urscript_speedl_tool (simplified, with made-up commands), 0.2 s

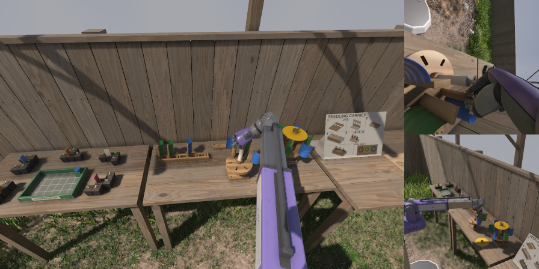R 190 667 730, -33 80 51, -77 9 -63, 4, tips 15 39 122, 23 59 122, 7 56 123, -8 29 64, -17 31 56. Base. Camera 875, 0 63 78, 100 0 0

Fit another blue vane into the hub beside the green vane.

speedl(in_tool([0.010, 0.004, 0.016, 0.00, 0.00, 0.00]), a=5)
rq_move(255)
set_thumb([0.000, 0.000, 0.000])
set_index([0.000, 0.000, 0.000])
set_middle([0.000, 0.000, 0.000])
set_ring([0.000, 0.000, 0.000])
set_little([0.000, 0.000, 0.000])
set_base([0.000, 0.000, 0.00])
